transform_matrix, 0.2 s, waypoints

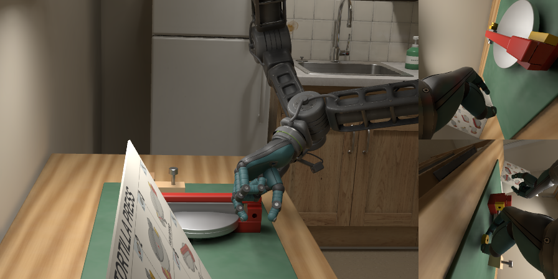R 170 -48 27, 62 -40 -67, 55 84 1, 11, tips 15 28 124, 16 62 125, 7 44 66, -10 41 58. L 246 186 90, 23 64 -73, -94 33 -1, 20, tips 15 -22 124, 15 -72 126, 7 -44 74, -10 -41 66. Base. Camera 742 1114 496, -38 -89 -25, -92 38 4
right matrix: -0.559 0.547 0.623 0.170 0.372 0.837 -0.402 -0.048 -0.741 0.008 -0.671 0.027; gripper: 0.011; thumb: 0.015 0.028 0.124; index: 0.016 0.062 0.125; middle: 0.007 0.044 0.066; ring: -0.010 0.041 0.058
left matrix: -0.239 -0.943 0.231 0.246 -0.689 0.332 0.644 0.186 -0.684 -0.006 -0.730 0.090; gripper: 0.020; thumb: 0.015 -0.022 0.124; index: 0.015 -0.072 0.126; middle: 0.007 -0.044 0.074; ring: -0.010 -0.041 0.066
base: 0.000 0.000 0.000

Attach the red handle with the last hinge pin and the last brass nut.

right matrix: -0.556 0.555 0.619 0.169 0.392 0.832 -0.394 -0.056 -0.733 0.023 -0.680 0.045; gripper: 0.000; thumb: 0.017 0.044 0.119; index: 0.018 0.045 0.119; middle: 0.007 0.044 0.064; ring: -0.010 0.041 0.057
left matrix: -0.353 -0.862 0.364 0.250 -0.632 0.506 0.587 0.158 -0.690 -0.023 -0.723 0.098; gripper: 0.021; index: 0.015 -0.071 0.126; ring: -0.010 -0.040 0.066
